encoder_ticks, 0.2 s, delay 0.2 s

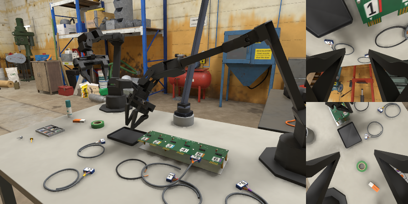R joints 29 -17 112 26 69 127, 306 -238 233, 6 50 -86, 97 -22 -5, 66. L joints 68 26 84 -30 53 65, 336 3 99, 50 -17 -85, 30 95 -2, 44. Camera 727 508 357, -69 -67 -27, -70 72 -3
2380,1852,3319,2341,2828,3489,66,2821,2339,3003,1709,2646,2792,44

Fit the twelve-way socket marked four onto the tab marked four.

2380,1852,3319,2341,2828,3489,66,2843,2522,2743,1701,2684,2733,44
